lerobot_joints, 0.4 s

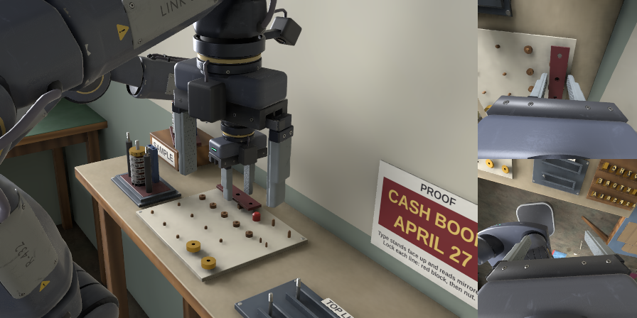R joints -5 -24 1 103 -20 102 3, 232 -306 300, 0 0 -100, 0 -100 0, 110. L joints -25 72 -14 39 -6 77 93, 635 -1 24, 0 0 -100, 95 -32 0, 40. Torso joints 489. Camera -198 -657 567, 72 56 -41, 62 -79 0
{"right_j1.pos": -5.2, "right_j2.pos": -23.7, "right_j3.pos": 1.3, "right_j4.pos": 103.4, "right_j5.pos": -19.8, "right_j6.pos": 101.9, "right_j7.pos": 2.6, "right_grip.pos": 100, "left_j1.pos": -25.1, "left_j2.pos": 71.5, "left_j3.pos": -14.1, "left_j4.pos": 39.3, "left_j5.pos": -5.7, "left_j6.pos": 76.6, "left_j7.pos": 93.0, "left_grip.pos": 36, "t1.pos": 489.5}

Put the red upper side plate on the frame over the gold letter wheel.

{"right_j1.pos": -5.2, "right_j2.pos": -23.7, "right_j3.pos": 1.3, "right_j4.pos": 103.4, "right_j5.pos": -19.8, "right_j6.pos": 101.9, "right_j7.pos": 2.6, "right_grip.pos": 100, "left_j1.pos": -25.2, "left_j2.pos": 71.0, "left_j3.pos": -14.1, "left_j4.pos": 39.8, "left_j5.pos": -5.8, "left_j6.pos": 76.6, "left_j7.pos": 93.0, "left_grip.pos": 1, "t1.pos": 489.5}
